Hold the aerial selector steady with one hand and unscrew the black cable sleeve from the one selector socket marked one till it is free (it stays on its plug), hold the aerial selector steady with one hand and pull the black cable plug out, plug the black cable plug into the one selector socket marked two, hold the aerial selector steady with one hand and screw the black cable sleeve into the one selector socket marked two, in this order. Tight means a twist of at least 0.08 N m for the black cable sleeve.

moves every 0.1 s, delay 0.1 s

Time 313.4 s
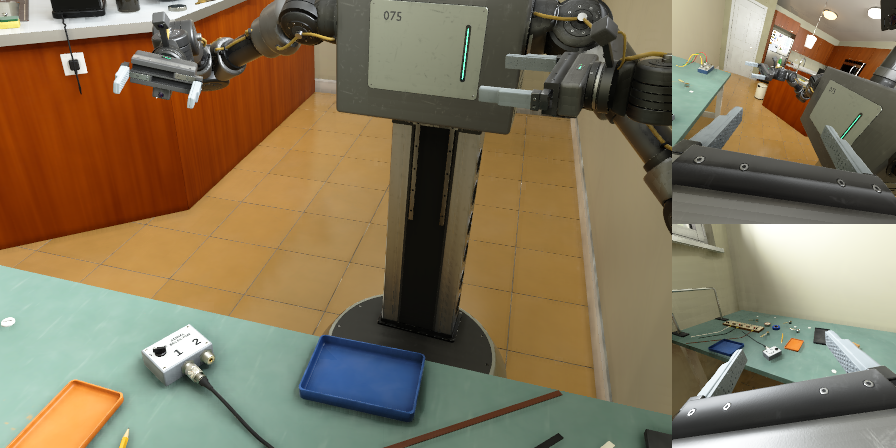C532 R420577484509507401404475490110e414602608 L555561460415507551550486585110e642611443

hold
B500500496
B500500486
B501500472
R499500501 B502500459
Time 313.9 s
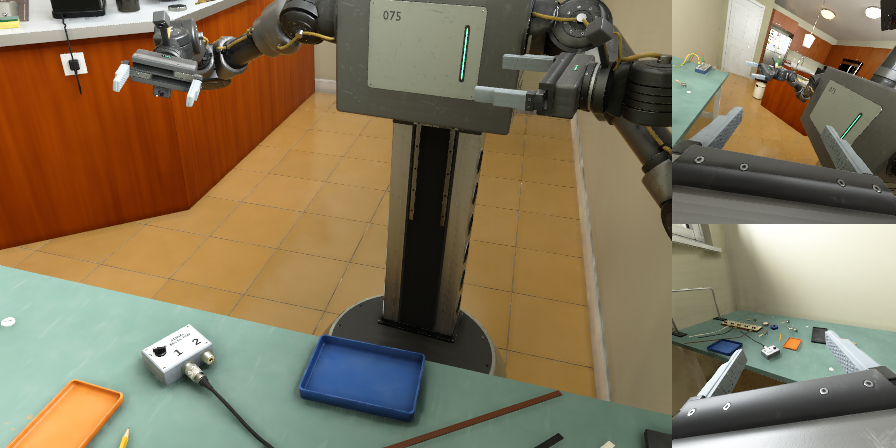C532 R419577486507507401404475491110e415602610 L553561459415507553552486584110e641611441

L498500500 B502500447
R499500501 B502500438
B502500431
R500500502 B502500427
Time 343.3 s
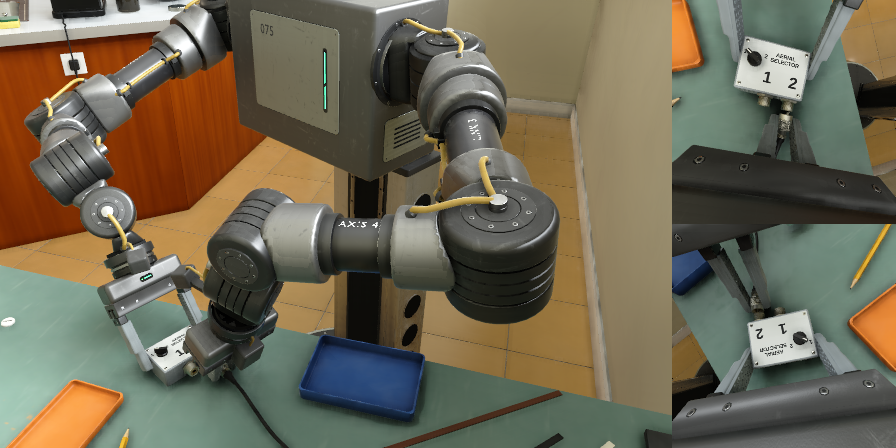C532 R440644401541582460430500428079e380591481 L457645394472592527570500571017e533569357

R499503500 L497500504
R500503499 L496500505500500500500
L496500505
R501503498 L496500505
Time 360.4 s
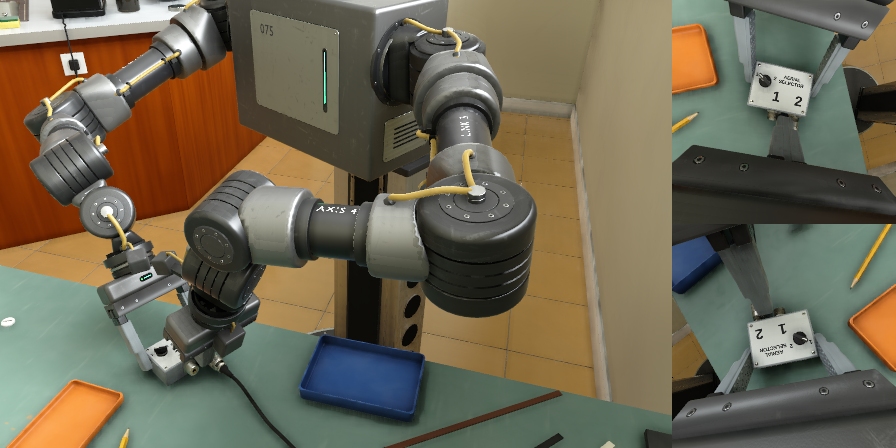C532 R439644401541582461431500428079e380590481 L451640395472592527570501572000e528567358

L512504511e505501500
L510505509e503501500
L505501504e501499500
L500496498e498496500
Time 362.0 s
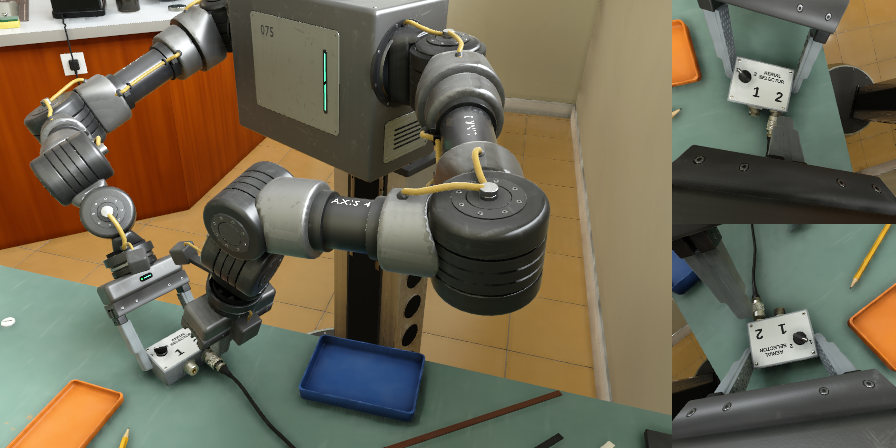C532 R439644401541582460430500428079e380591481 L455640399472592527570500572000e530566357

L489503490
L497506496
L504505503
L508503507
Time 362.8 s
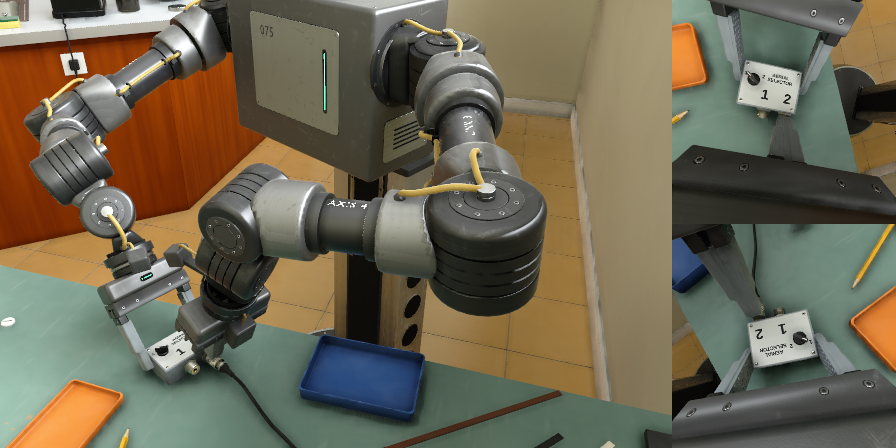C532 R440644402541582461431500427079e380591481 L454640398471592526570501572000e530567357

hold
hold
L503500502
L503497502501500499525
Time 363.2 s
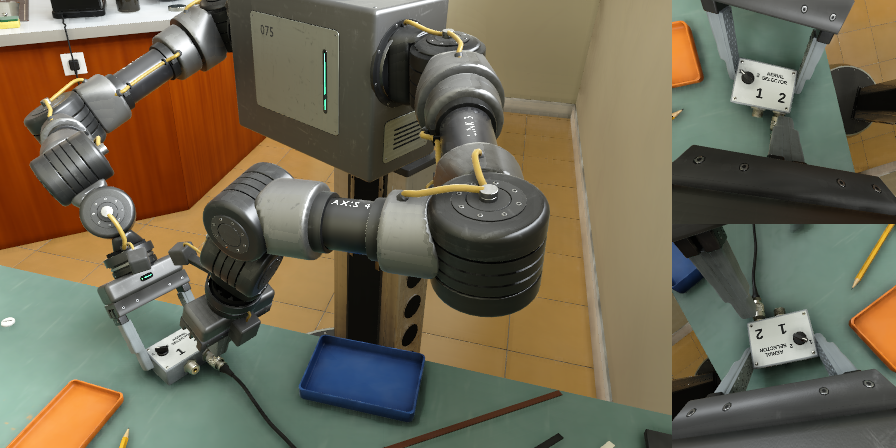C532 R440644401541582461431500428079e380591481 L455640399471592526570501572000e530567357

L502496500
L500497497501500499500
L497499494505500495500
L494500491509500491500
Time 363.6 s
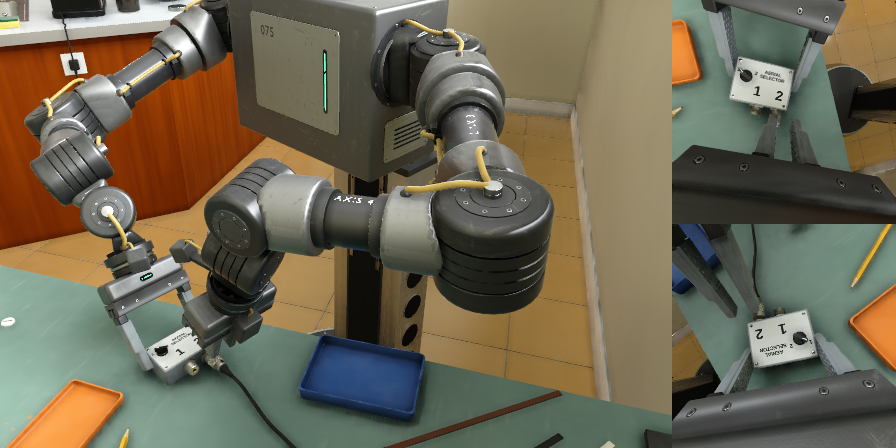C532 R440644401541582460430500428079e380591481 L456639399473592528570498572025e531566357

L495504491510500490500
L498508493510500490500
L502513497508500491500
L502515501506500494500
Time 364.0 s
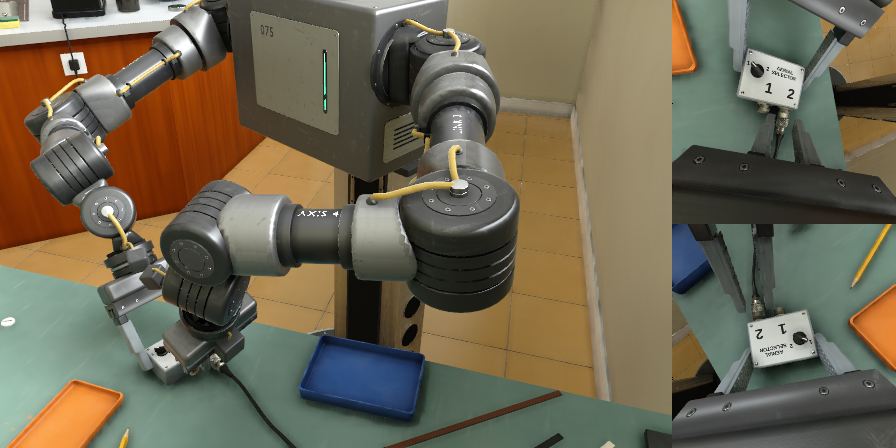C532 R440644401541582460430500428079e380591481 L455640395485590541568480570025e524566358

L501511502503500497500
L501505501501500499500
hold
hold
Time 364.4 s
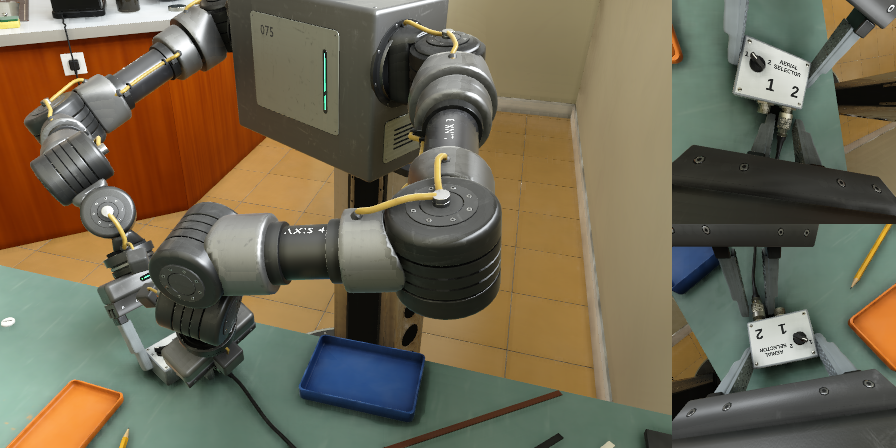C532 R440644401541582460430500428079e380591481 L455645396490588546567472569025e521569358

L499501499500500500485
hold
hold
hold
L500500500
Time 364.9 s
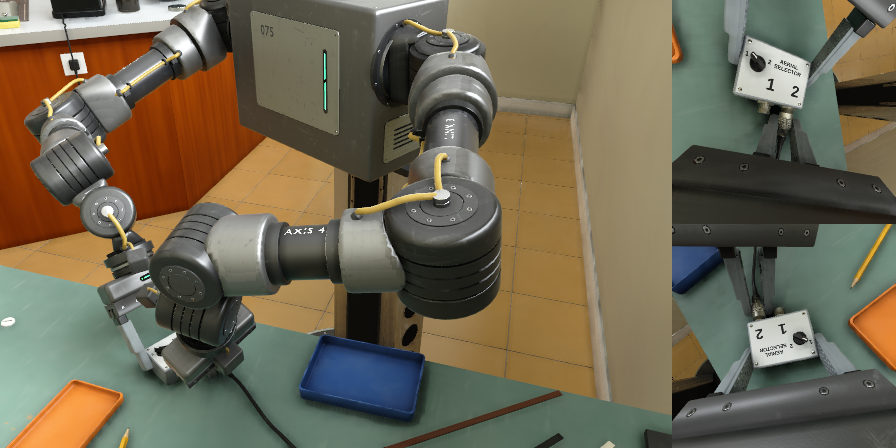C532 R440644401541582460430500428079e380591481 L455645396490588546567472569017e521569358

hold
L500500500499500500492
L500500500496500503500
L499500500493500507500
L499501499491500510500
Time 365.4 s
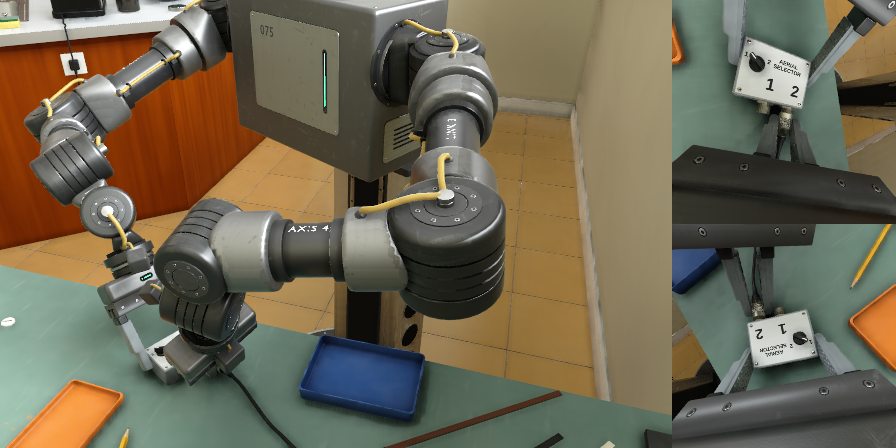C532 R440644401541582460430500428079e380591481 L455645396487590542567477570017e522569358

L499500499489501512500
L499500499488501512500
L500500500488500512500e518501499
L500500500489500512500
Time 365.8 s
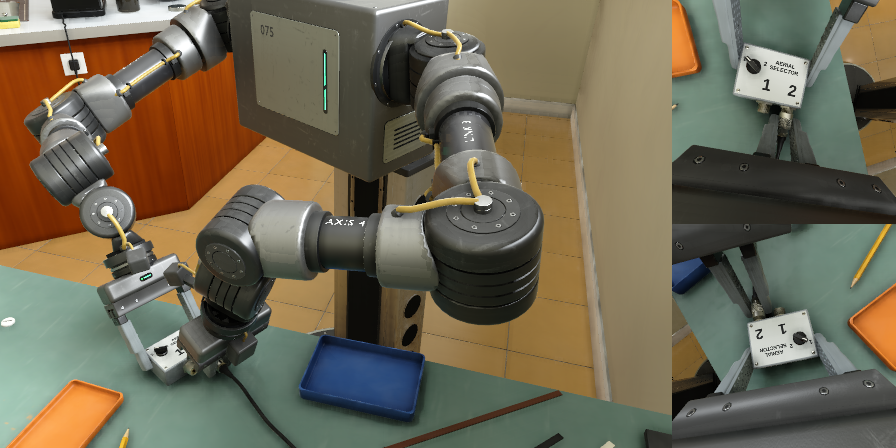C532 R439644401541582460430500428079e380591481 L455645395474592528570498572017e530570358

L500500500489501512500
L500500500490501510500
L500500500492501508500
L500500500495501505500
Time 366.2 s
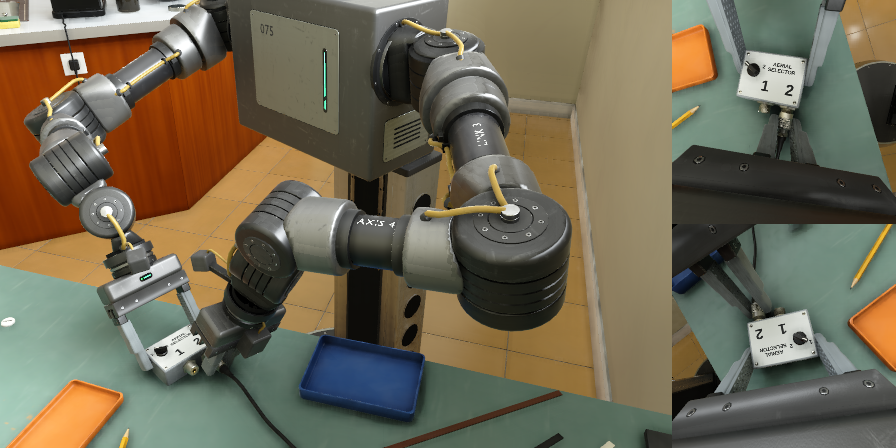C532 R439644401541582461431500428079e380591481 L455645395457590511567524570017e536571358

hold
hold
L501499501500501500510
hold
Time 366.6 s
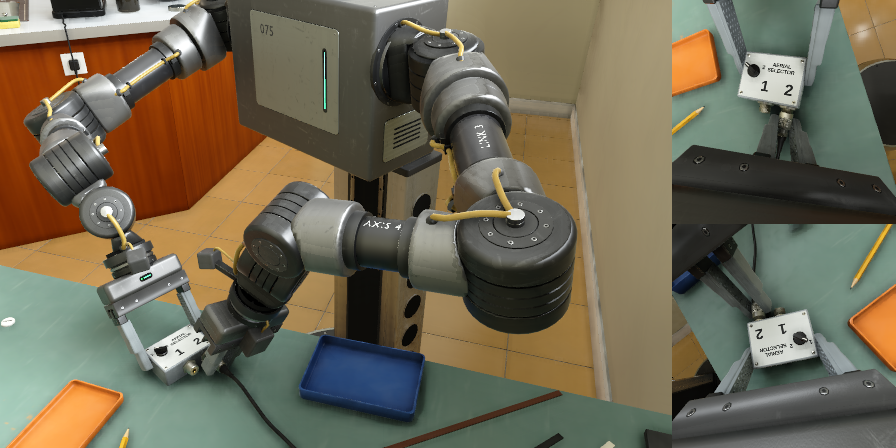C532 R439644401541582460431500428079e380591481 L454645395455589509567527569017e538573358

hold
hold
R499503500500500500516 L499501499
hold
hold
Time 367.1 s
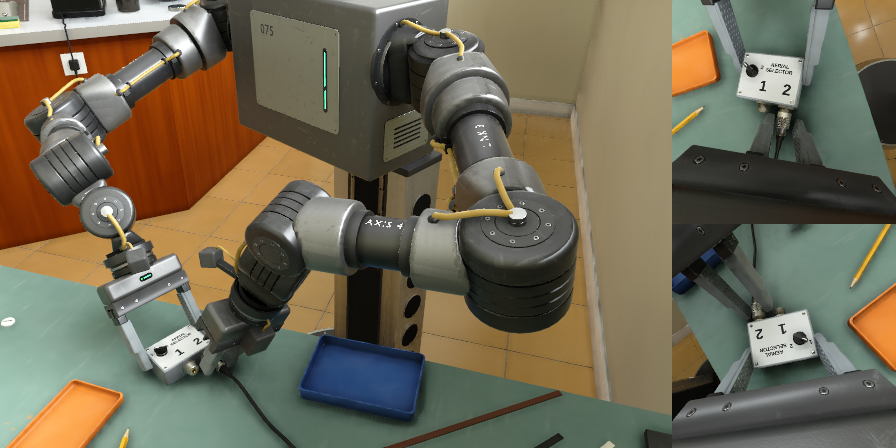C532 R439644401541582460430500428079e380591481 L455644395455589509567528569027e538572358

hold
R500499501500500500511 L500500500
R497493504 L501497500
R493485507 L504492499
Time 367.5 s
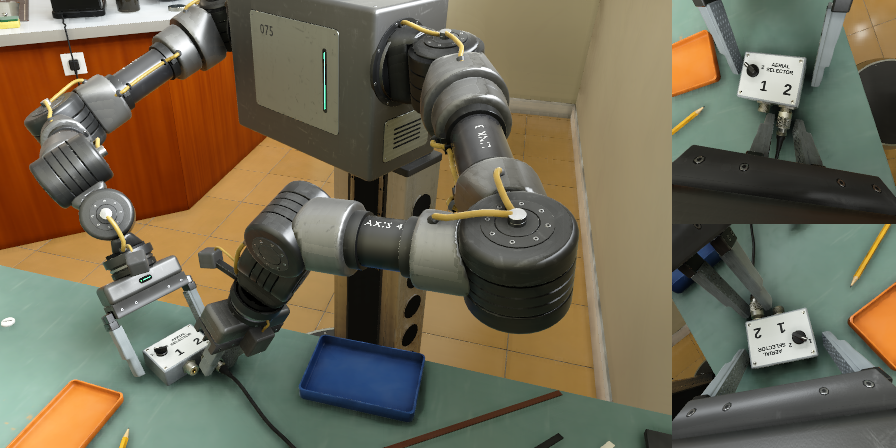C532 R439645401541582460430500428102e380591481 L455645395455589509567527569027e538572358

R488474512500500500503 L507485499
R485464518 L510480498500500500506
R488459521e480472512 L513473495501500499500
R491457522e480466512 L515467492503500497516
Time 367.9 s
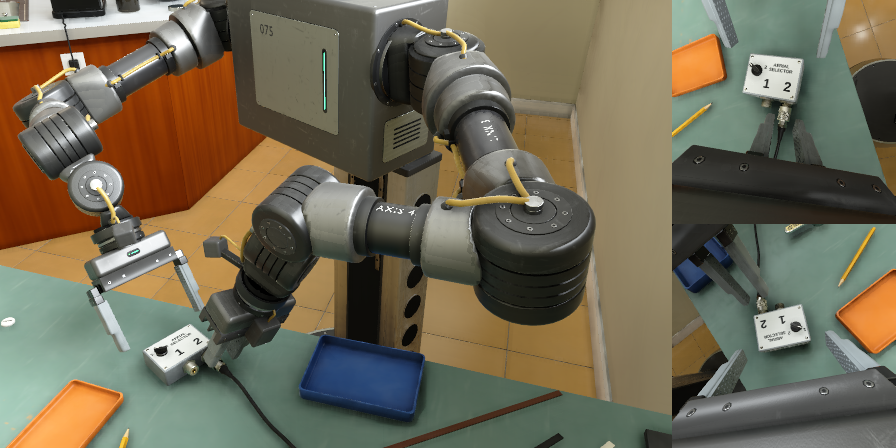C532 R434635406541582460430500428109e374585484 L458639395455589509567528569027e541569357

R494457522e481460512 L514466487506500494500
R495459521e484458511 L512467484508500492510
R497468516 L511466482509500491500
R498479511 L511467482509500491507
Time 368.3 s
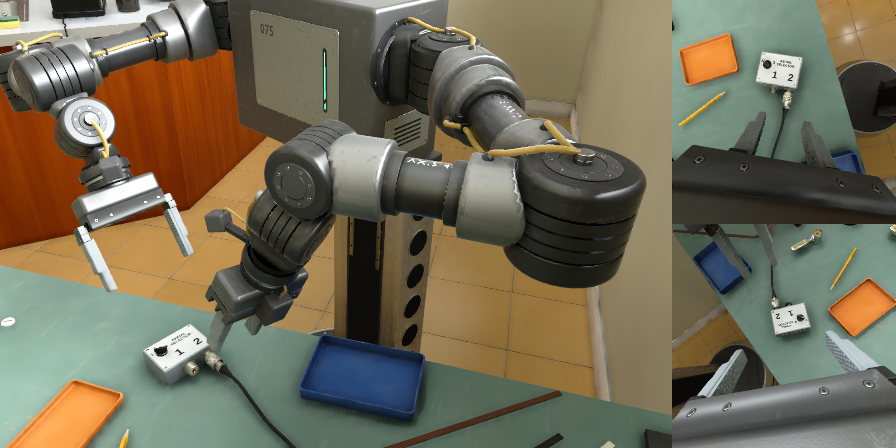C532 R431616416540582460430499429109e366569490 L464624389461591516569517570053e548558357

R499490506 L509472484507500492500e500480501
L507477488506500493500e498479501
R500500500 L504488494e499485501
L501496498e500496500
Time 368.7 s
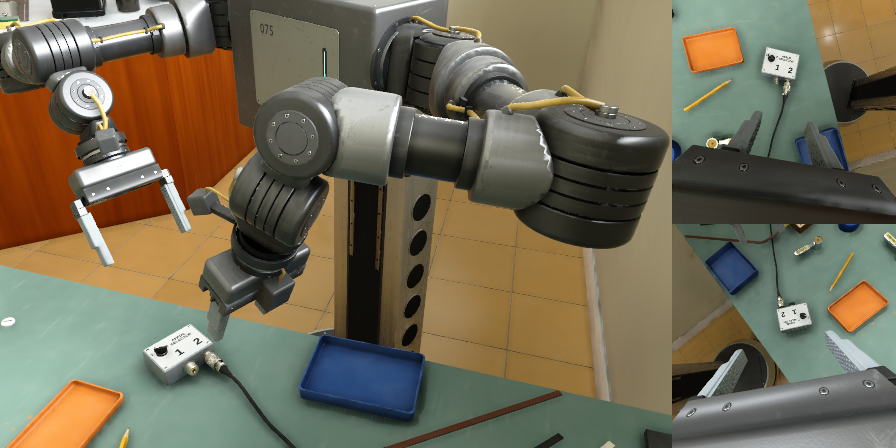C532 R431610419541582460430500428109e364565492 L468612383471592526570501572060e549549358

Le499500500
hold
hold
hold
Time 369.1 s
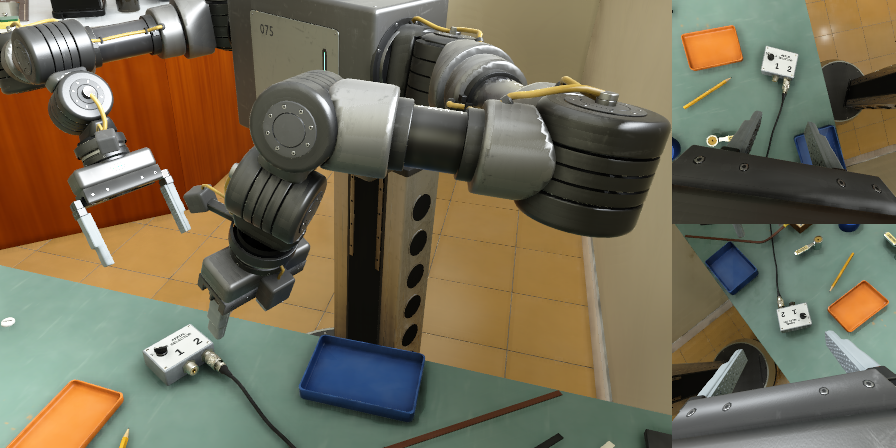C532 R431610419541582460430500428109e364565491 L468611382472592527570500572060e548548358

hold
hold
hold
hold
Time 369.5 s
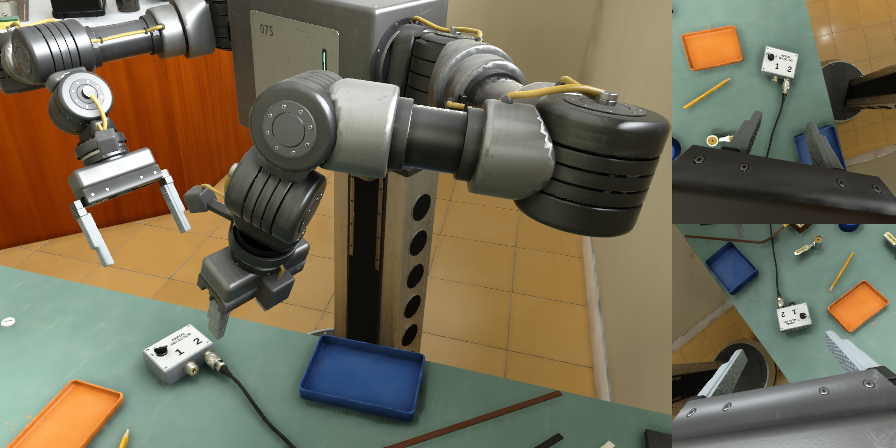C532 R431610419541582460430500428109e364565491 L468611382472592527570500572060e548548358

L500500500
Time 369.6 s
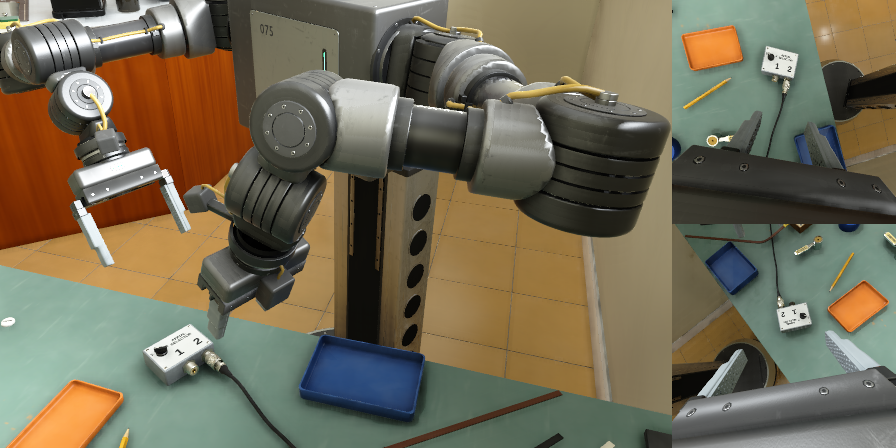C532 R431610419541582460430500428109e364565491 L468611382472592527570500572060e548548358

done
